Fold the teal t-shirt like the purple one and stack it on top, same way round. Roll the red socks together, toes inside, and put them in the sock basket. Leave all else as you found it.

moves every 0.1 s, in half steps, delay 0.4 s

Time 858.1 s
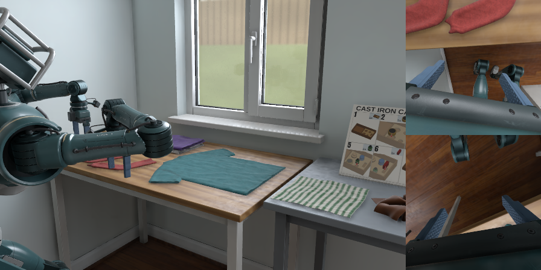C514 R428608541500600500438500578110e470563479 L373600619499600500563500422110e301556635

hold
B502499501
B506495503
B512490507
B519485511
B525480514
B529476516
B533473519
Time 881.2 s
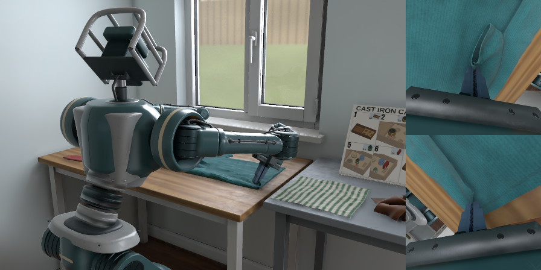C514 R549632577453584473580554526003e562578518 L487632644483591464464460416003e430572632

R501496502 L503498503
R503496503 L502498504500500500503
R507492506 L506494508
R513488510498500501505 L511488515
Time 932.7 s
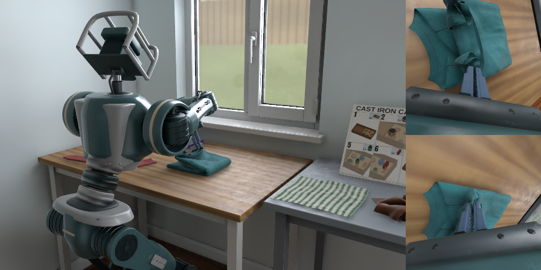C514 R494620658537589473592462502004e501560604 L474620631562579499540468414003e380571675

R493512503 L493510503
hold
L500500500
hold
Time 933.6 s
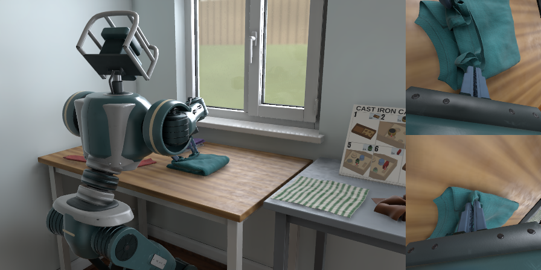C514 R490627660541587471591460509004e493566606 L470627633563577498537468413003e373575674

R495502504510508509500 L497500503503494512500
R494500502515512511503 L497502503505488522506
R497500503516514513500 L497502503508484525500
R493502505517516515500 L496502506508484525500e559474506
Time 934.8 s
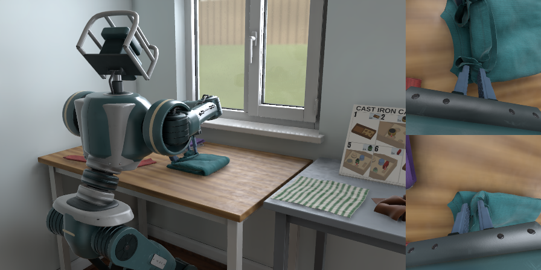C514 R487628663515598488595482476018e509564601 L466628637536592516561490421018e390568675

R482506514502506504500 L482504514500498500500
R480504515503506503500 L480504515500498500500
R479504513504506505500 L479504513
R484504513504506505500 L481504512500498500500
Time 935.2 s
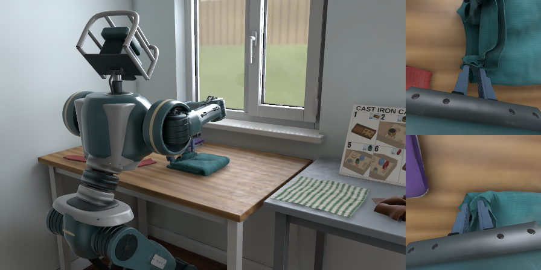C514 R483629665506600495593492465018e511565600 L463630639524595521568500427018e393567675

R487502510504504505500 L485504511
R490500506504504505503 L489502509501500502503
R495496504502506504500 L492496506500508504500
R498492501500506500503 L494490502500516506505
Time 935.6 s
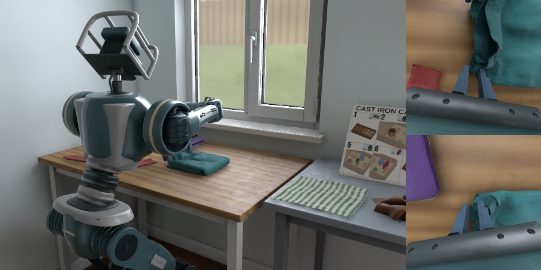C514 R479630668503600497592496460018e508566601 L459630642523595521569500427018e387568675

R499482498500506500500 L496482500499520509500
R500474496500506500503 L496474500499522509503e496470500
R500466496500506500500 L496468500499522509500e496468500
R500462494500504500503 L495462498499522509503
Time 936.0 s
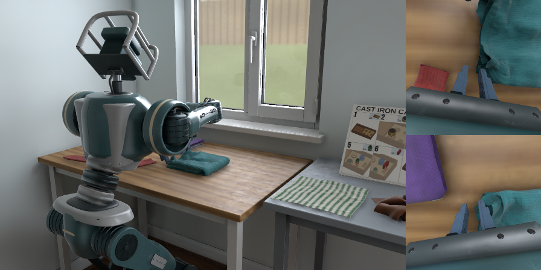C514 R477630670499600500590500456021e508567602 L456631644522595521567501426021e383568675

R502458495500506500500 L495458498501522508500
R502460495500506500500 L495460498501520508500
R500474496 L497474497500512506500
hold
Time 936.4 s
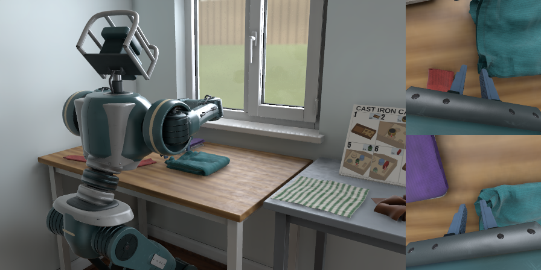C514 R477624669500600500588500452030e509562601 L455624644518597517553505415030e382561675

R500500500
hold
R502500499 L500500500500502500500
R513500490502500499500 L499498503501508502500
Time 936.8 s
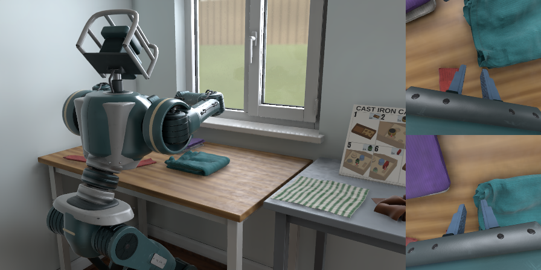C514 R477617668500600500586500449030e510559600 L454617643516598515542507410030e382558675

R524498479503502497503 L496498506502514504503
R531496474503502497500 L494496507502518504500
R532498474504500498500 L494496507502518504500
R534498471506502498500 L494496507503520503500
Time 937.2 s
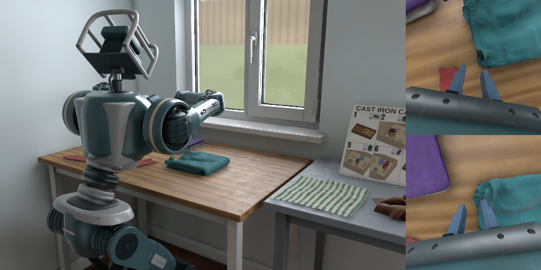C514 R477617667500600500586500449030e512559599 L454617643515598515540507409030e382558674

R534498471505502496500 L496496506504522505500
R533498469505502496500 L497496508502522506500
R534498467505502496503 L497498510502522506503
R534498467503502497500 L497498510504524505500
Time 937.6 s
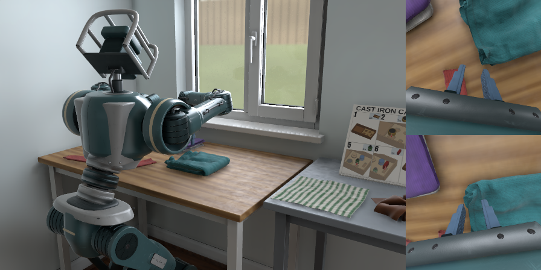C514 R484617662502600503586500448033e521557594 L453616645514598514528510404033e380557674

R532498467505502496500 L499496509504526505500
R529500466505502496500 L502496510503526507500
R529500464506502498503 L502496510503528507503
R529498464505502496500 L504498509504528505500
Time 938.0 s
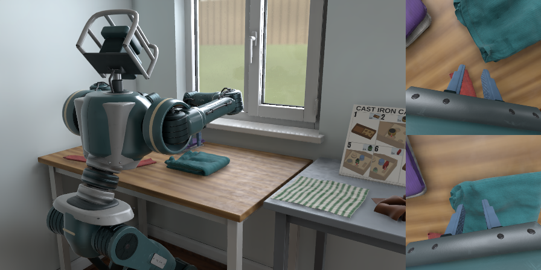C514 R491616655505600507585500447036e528556588 L452616646513598514512512402036e379557674

R524498464505502496500 L505498511504528505500
R522500465507502495500 L507500512505530507500e504490500
R522500465507502495503 L510500513505532507503
R518500460507500495500 L514500514504534505500
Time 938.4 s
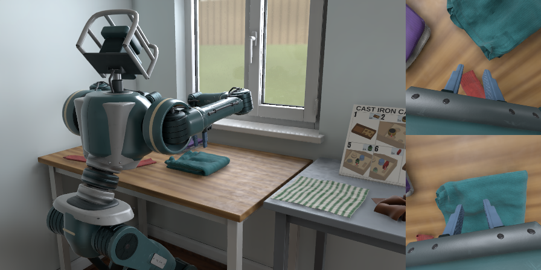C514 R498616647508599511584500445039e537554578 L452615649511598514488515402039e379557674

R515502457508500494500 L518500518504534505500
R513502453508502494500 L524500521506534504500
R511502452508502494500 L527500524506534504500
R508504451508502494500 L530500525506536504500
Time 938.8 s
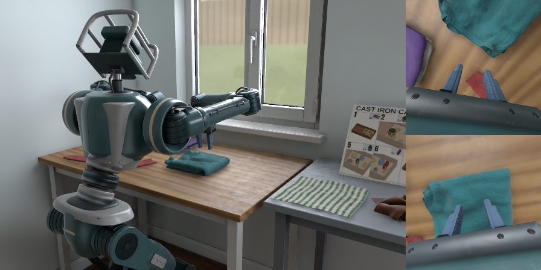C514 R503616639512598516583499444042e543553570 L454615652510598514465517408042e381556674

R507506449508502494504 L532500526506536504504
R506504450508502494500e514494460 L534498525506536504500
R503504455507500495500 L534498525506536504500
R501504461507500495500 L534500520506536504500
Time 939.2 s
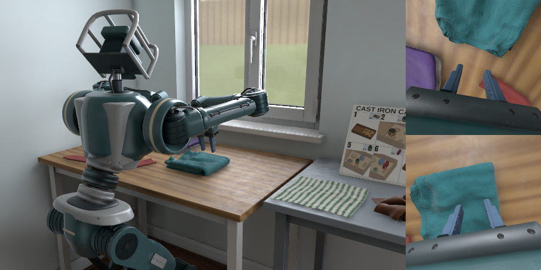C514 R505616630516596522583499444042e547553562 L459615656510598515444518419042e383556674

R499504466508502494500 L535500516506536504500e527494498
R498506475508502494500 L533500512506536504500e529494497
R497506482507502495500 L532500509506536504503e531498496
R497504488505502496503 L538502502506534504500e534498495
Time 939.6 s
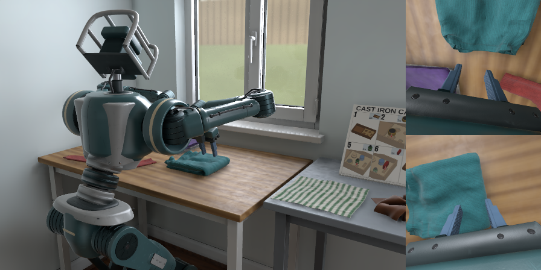C514 R506617619520594528582500443046e550552553 L466615661511598516423519439046e389556674

R496504491 L545502494509534505500
R495504493502500499500 L555502486509534505500
R495504493 L560504482506532504500
R498504494 L563504479506532504500
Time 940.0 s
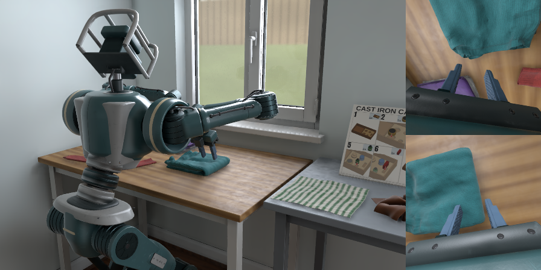C514 R506618613524591534581500442046e551553550 L474615664512598517409518463046e395555674

R498504494 L564504476506532504500
R496504495501498497500 L564504472506530504500
R496504495 L561506470508530503500
R498502494502500499500 L555506471507530501500e550496473
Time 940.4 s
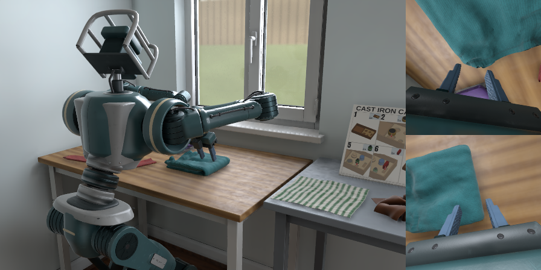C514 R505619611525590535581500442049e551554549 L485615662513597519402515489049e406555671

R498502496 L549506471505528502500
R497502497 L542504472506524504500
R497504497502500499500 L541506473504522505500
L537508474503522503500
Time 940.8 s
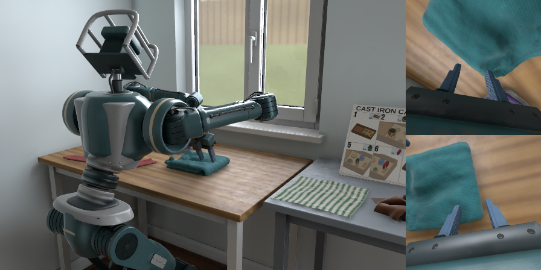C514 R504620610526590536582499442049e551554550 L499616656514597520402511513049e420557665

R499504498 L535510475503520503500
L533510476505520502500
R499502498502500499500 L531510476505518502500
R500502500 L530510477503516503500
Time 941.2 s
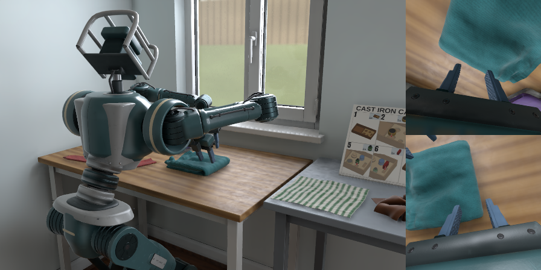C514 R504621609527589537582500442049e551555550 L510618649515597521406507535049e432557658

R500502500 L530510477503516503500
R500502500 L526510479503516501500
R500502500 L523510482503514501500
L515506489
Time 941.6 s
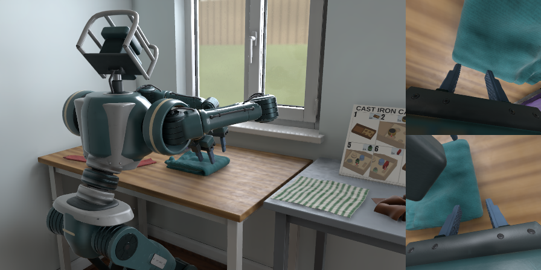C514 R504621609527589538581500442049e551556550 L518620644515596522412503548049e439559652

L505502496500502500500
hold
L498500501500500500500
R500502500
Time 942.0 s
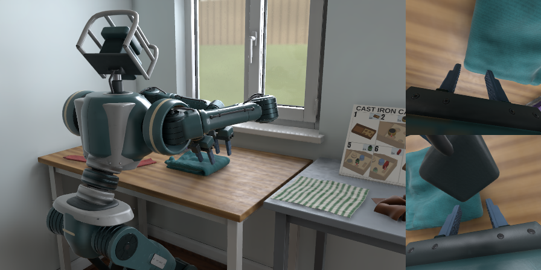C514 R504622609527589538581500442049e551556550 L523622640516596522418501557049e443561648

R500506500 L500506500
R500512500 L500512500
R499516498502500499500 L500516500
R499520498 L500518500e502504499
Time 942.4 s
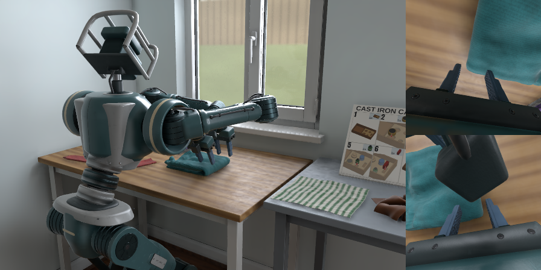C514 R504622609527589538581500442049e551556550 L523622639516596522419500558049e443561648

R500522500 L500520500e503500497
R500522500e495508509 L500522500e502506499
R499520498e497506508 L500520500
R498516501 L500516500
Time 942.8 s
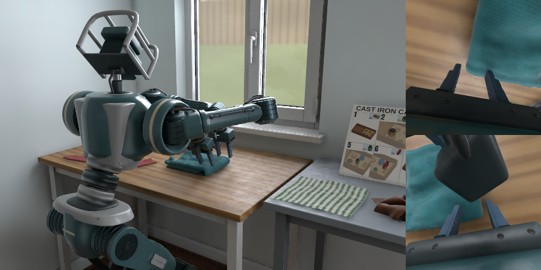C514 R504624609527588538581500442049e552558550 L523625639516596522418500558049e443562648

R499520498 L500518500
R500514500 L500514500
R500508500 L499508498
hold
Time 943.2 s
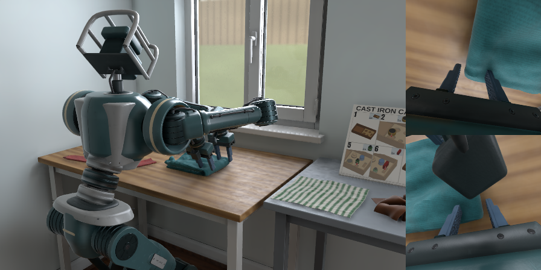C514 R504628609527588539581500442049e551559552 L523629639516596522418500558049e444563648

hold
R500500500499500498500
hold
hold
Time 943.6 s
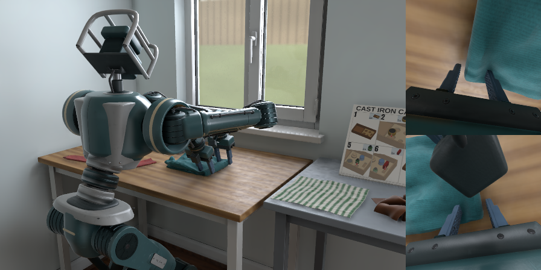C514 R504632608527588539581500442049e551562552 L523632639516596522418500558049e444565647

hold
R500502500 L501502502
R501504502 L501506502
R501504502 L501506502
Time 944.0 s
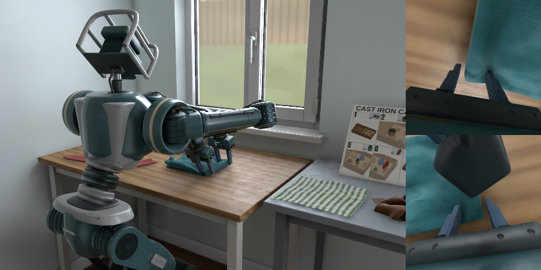C514 R504632608528588538581499442049e551562553 L523632639516596522419500558049e444565647

R501504502 L501506502
R503504501 L501506502
R503504501
L501504502
R501504502500500500495 L501504502500500500495
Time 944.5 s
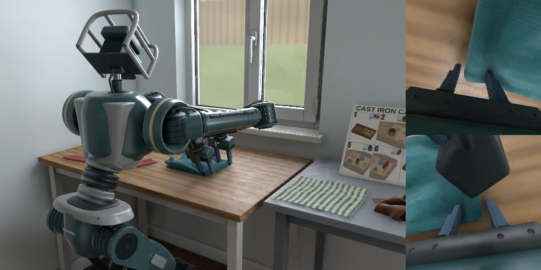C514 R504632609528588538581500442049e551562553 L523633639516596522418500558049e444566647

L501504502
R501504502500500500493 L499506503500500500495
R499504503
R499504503500502500496 L498504501500502500496
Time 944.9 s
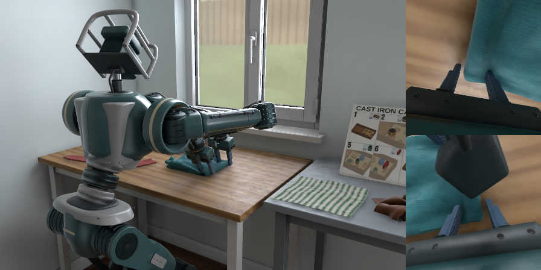C514 R504633609528588539582500442049e551562553 L523633639516596522418500558048e444566647

R499504503 L499506503
R501504502499500498496 L499506503499500498495
R499504503
R499506503498500501495 L499506503500500500496
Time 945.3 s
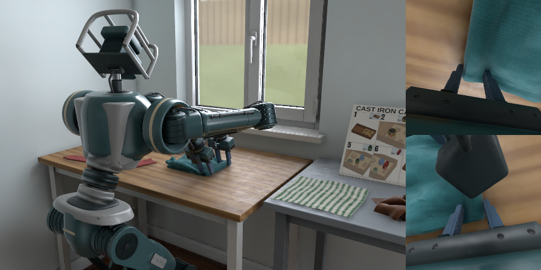C514 R504633609527588539582500442040e551563553 L523634640516596523418500558040e444566647

hold
R501506502498500501496 L499506503498500501496
R499506503
R496504502500500500495 L499506503500500500495
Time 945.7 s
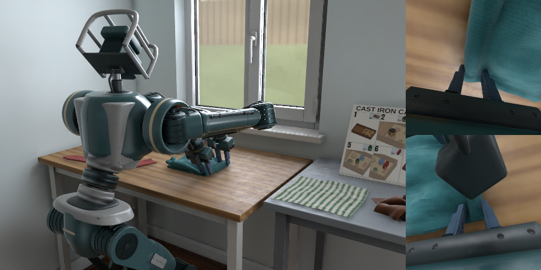C514 R503633610528588539581500442032e551563554 L523634640516596523419500558031e443566648

R498506501 L497506503
R498506501498500501496 L497506503499500498495
R498506501
R498506501498500501495 L499508503500500500495
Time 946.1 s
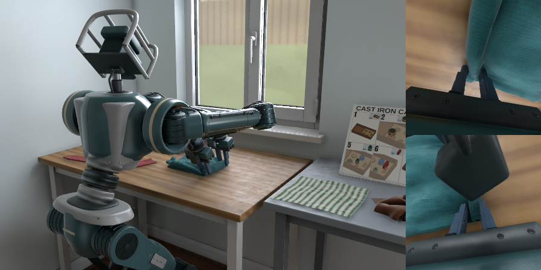C514 R503633610528588539581500442024e551563555 L522634640516596523419500558024e443566648

R496506502 L499506503
R497506503500500500493 L497506503498500501493
R496506502500500500493 L497508503498500501493
R496506502 L497508503
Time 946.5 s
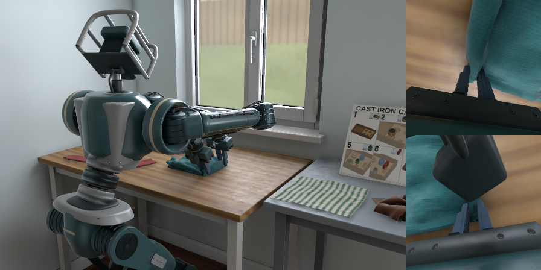C514 R502633611528588539581500442017e551563555 L522634641516596523419500558016e442566649

hold
hold
L499506503
hold
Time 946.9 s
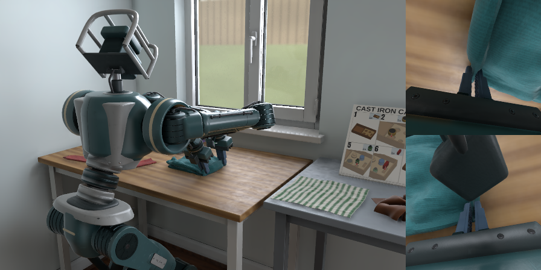C514 R502633611528588539581500442008e550563556 L521633641516596522419500558008e442566649

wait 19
R496504502 L500506504
R494496502 L496498506
R492488506 L494488507
R490480508498498501500 L492480507
R490474508 L490476508
R488472507499500503500 L489472509
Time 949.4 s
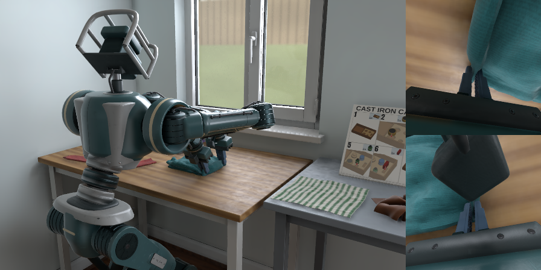C514 R502633611528588539581500442007e550563556 L521633641516596522419500559007e442566649

R486470508 L489468509500498500500
R485468511 L487466510
R483466511499500498500 L485466511
R482462514e486470523 L482462514499500498500
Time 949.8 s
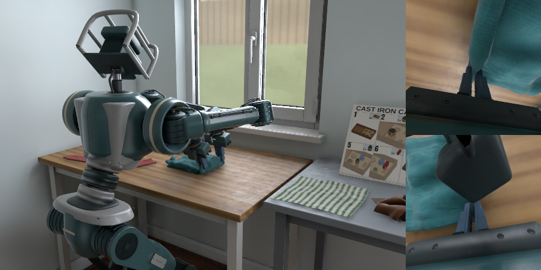C514 R500628613527588538582500442007e549561558 L519629643516596522419500558007e440564651

R479460517497500499500e481468527 L478460515
R475458519e481470527 L477458518499500498500
R473458520499500498500 L475458519
R472456520499500498500 L472456520499500498500e467474520
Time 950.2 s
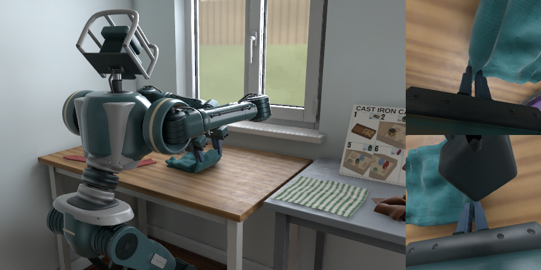C514 R496621615527588538582499442007e548557561 L516621645516596522418500558007e437560654

R472454520499500498500 L472454520e465472519
R472454520497500499500 L472454522497500497500e466472516
R472454522497500497500 L472454522e467480516
R474454521498498496500 L472454522499500498500e465480514
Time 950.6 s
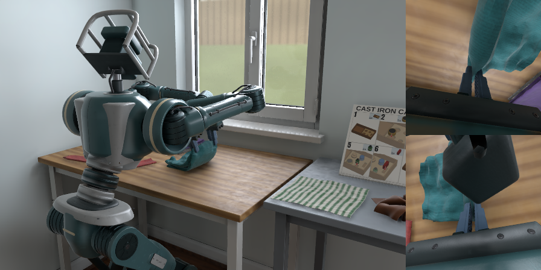C514 R491611619528589537582498442007e543550568 L510612649517596522418502558007e431555659

R475454519 L474456521499498498500
R479456517499496498500 L474456521498496496500
R481458517497494497500 L473456520498494496500
R481458517498492494500 L475456519498492496500
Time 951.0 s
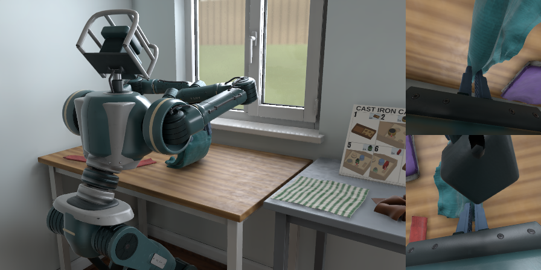C514 R484600624530589535582495443007e536542575 L503600654520596520418505558007e421548663

R481458517498492496500 L478458520497492497500
R483460516498494496500 L478460520497494497500
R485462515498494496500 L480462519498494496500
R486464514498494496500 L479464517499494498500
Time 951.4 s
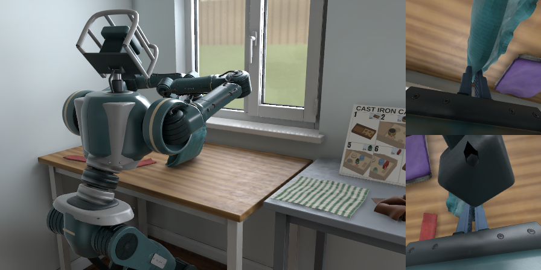C514 R479590628531588535584492446007e531537578 L498590658522596520416508554007e414544666

R488466513498494496500 L481466517499494498500
R489468511 L481468517498494496500
R489470511497496499500 L483470516498494496500e478484500
R489472511499494498500 L485472515
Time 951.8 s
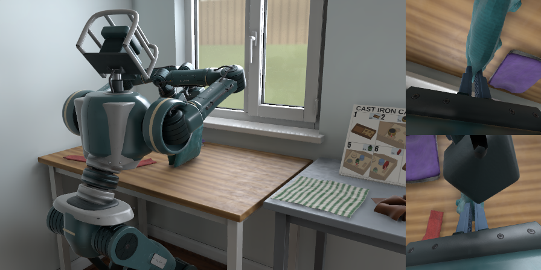C514 R476582631531588536586490450007e527534580 L493582662523595519414511550007e409542667

R492476507499496498500 L487476512497496499500
R495486504499498498500 L492486507
hold
hold
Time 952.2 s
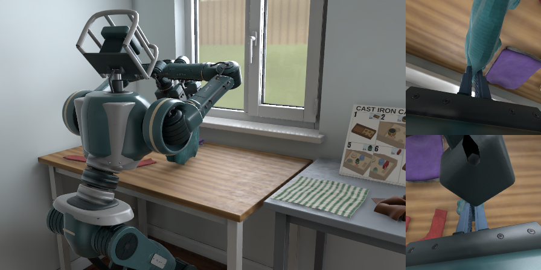C514 R474575634532588535588487453007e524530581 L489575666524595519413513547007e405539667

hold
hold
hold
hold
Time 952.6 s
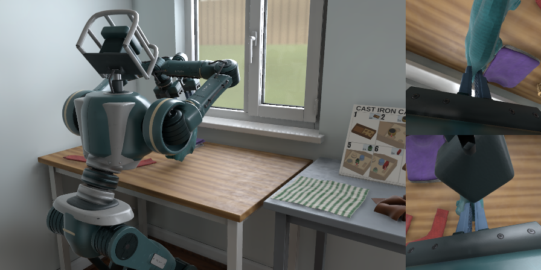C514 R473573635532588536588486455007e522529581 L488573667524595518412514545007e403538667

hold
hold
hold
hold
